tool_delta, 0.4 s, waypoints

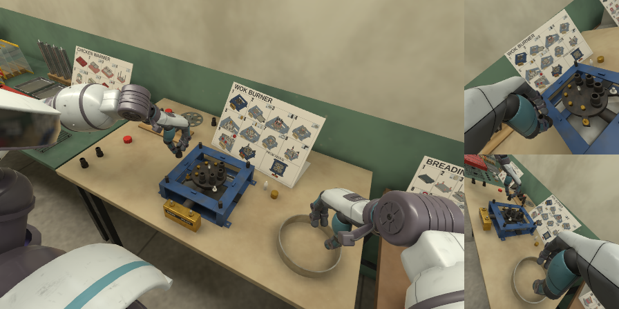R 257 528 319, 0 100 -1, -14 1 99, 36, tips 21 30 153, 33 87 155, 9 86 154. L -160 615 697, 0 100 0, -67 0 -74, 9, tips 22 -42 153, 34 -71 154, 9 -72 155. Base. Camera 768, 4 68 74, 100 -6 0

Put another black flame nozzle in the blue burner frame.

R500500500500500500501t500500500i500500500m500500500 L588501502500499474491t500487496i499505498m500508497 B500500500
